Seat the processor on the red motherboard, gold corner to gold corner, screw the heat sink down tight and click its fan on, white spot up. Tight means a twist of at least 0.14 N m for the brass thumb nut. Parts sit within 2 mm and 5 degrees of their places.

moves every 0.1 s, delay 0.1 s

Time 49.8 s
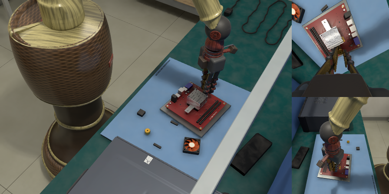C549 R556728459500600500459500591019e497575481

hold
hold
hold
R499497500500475500500
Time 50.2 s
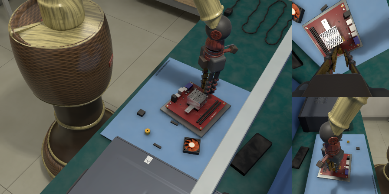C549 R556728460500600500460500591025e498574481

R499497500500450500500
R499497500500438500500
R499498500500438500500
R499499500500437500500
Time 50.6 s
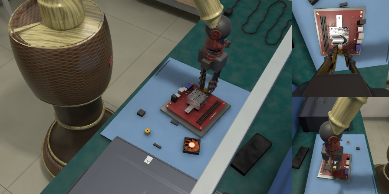C549 R556728459500600500412500547025e497574481

R499500500500437500500
R499500500499437500500
R499499500499441500475
R499498500500462500500
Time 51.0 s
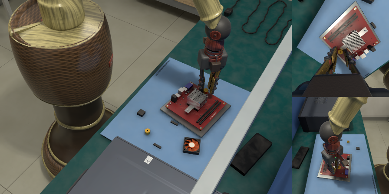C549 R556728459500600500404500472025e497574481

R499498500500485500500
hold
R499499500500500500500
hold
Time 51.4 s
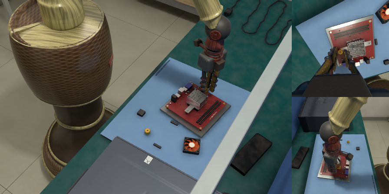C549 R556728459500600500419500441019e497574481

hold
hold
R500498500500504500500
R500498500500525500500
